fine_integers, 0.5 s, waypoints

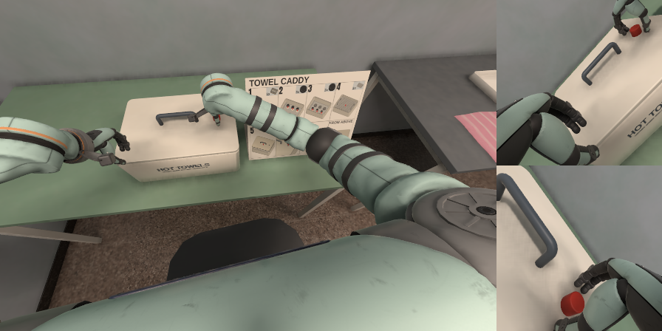R 543 -8 948, 5 -3 -100, 99 10 5, 49, tips 13 8 105, 18 70 105, 3 70 106. L 402 245 1007, -1 0 -100, -100 8 1, 29, tips 13 -19 104, 18 -60 105, 3 -60 105. Base. Camera 97 -14 1404, 45 -12 -88, -22 -97 2
54277,-825,94764,20707,22872,207,4915,1304,841,10450,1827,6983,10522,312,7049,10571,40171,24516,100694,21264,-23062,-75,2855,1313,-1899,10416,1757,-6011,10487,337,-6018,10496,0,0,0

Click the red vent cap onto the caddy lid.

54277,-825,97264,20708,22870,207,8060,1305,-1055,10364,1761,8858,10443,308,8924,10511,40202,24529,100678,21416,-23006,0,2838,1305,-1912,10415,1753,-5994,10483,341,-6011,10498,8,25,-9
